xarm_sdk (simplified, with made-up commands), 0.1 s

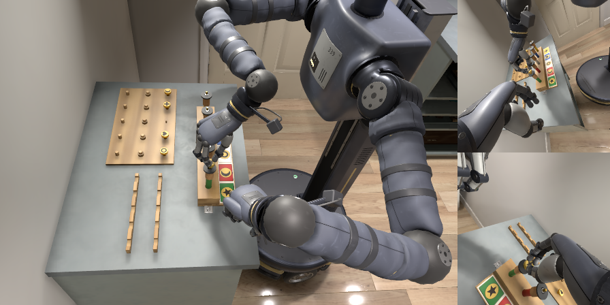R 451 181 155, 9 3 -100, 96 25 9, 5, tips 15 37 124, 24 57 125, 6 56 124, -10 40 65, -22 39 59. L 413 389 204, 0 0 -100, -21 98 0, 31, tips 15 -24 124, 24 -70 125, 6 -70 125, -10 -40 66, -21 -39 60. Base. Camera 571 695 829, -19 -61 -77, -98 21 8
right.set_servo_cartesian([451.0, 180.6, 155.2, 174.7, -0.3, 104.8])
right.set_gripper_position(41)
right.move_thumb(14.7, 37.1, 124.3)
right.move_index(23.7, 57.3, 125.3)
right.move_middle(6.4, 56.2, 124.1)
right.move_ring(-9.9, 40.2, 64.8)
right.move_little(-21.5, 39.2, 58.6)
left.set_servo_cartesian([412.8, 389.0, 204.1, 179.8, 0.2, -167.9])
left.set_gripper_position(272)
left.move_thumb(14.9, -23.9, 124.5)
left.move_index(24.1, -69.5, 125.4)
left.move_middle(6.1, -69.7, 125.1)
left.move_ring(-9.7, -40.3, 65.8)
left.move_little(-21.4, -38.6, 59.7)
base.move(0.0, 0.0, 0.0)

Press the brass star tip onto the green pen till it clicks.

right.set_servo_cartesian([453.0, 181.1, 158.0, 175.2, -0.1, 104.7])
right.set_gripper_position(201)
right.move_thumb(14.7, 25.1, 124.3)
right.move_index(24.7, 68.3, 125.3)
right.move_middle(6.4, 68.2, 125.1)
right.move_ring(-9.9, 40.2, 65.8)
right.move_little(-20.7, 39.3, 58.8)
left.set_servo_cartesian([414.4, 389.8, 203.6, 179.9, 0.1, -167.9])
left.set_gripper_position(268)
left.move_thumb(15.5, -23.8, 124.0)
left.move_index(24.1, -69.3, 125.4)
left.move_middle(6.1, -69.7, 125.0)
left.move_ring(-9.8, -40.0, 65.2)
left.move_little(-20.7, -39.4, 58.8)
base.move(-0.1, 0.0, 0.0)
